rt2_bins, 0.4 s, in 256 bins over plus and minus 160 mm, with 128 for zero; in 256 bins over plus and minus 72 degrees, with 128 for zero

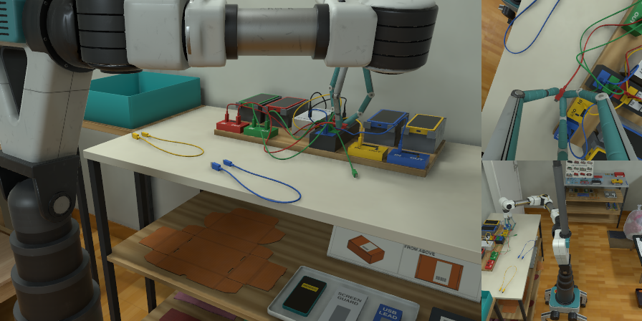R 561 -369 121, -4 5 -100, 100 -2 -4, 9, tips 0 -12 198, 3 8 196, -8 8 196. Base. Camera -380 -700 403, 78 51 -36, 55 -84 0

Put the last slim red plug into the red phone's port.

0 149 162 144 127 125 183 255 128 128 128 128 128 128 128 128 128 128 128 128
